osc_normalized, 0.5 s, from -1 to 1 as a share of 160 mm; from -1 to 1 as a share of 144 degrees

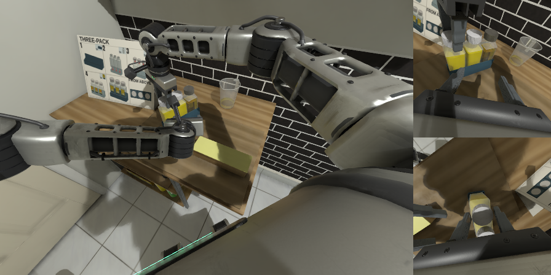R 580 -61 163, 14 9 -99, 92 35 16, 51. L 477 -115 136, 82 -30 -48, -34 -94 0, 77. Base. Head -24 52. Camera 109 -31 498, 56 -25 -79, -41 -91 0

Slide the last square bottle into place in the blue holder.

[0.004, 0.002, -0.007, 0.000, 0.000, 0.000, -0.11, 0.000, 0.000, 0.000, 0.000, 0.000, 0.000, -0.40, 0.000, 0.000, 0.000, 0.000, 0.000]
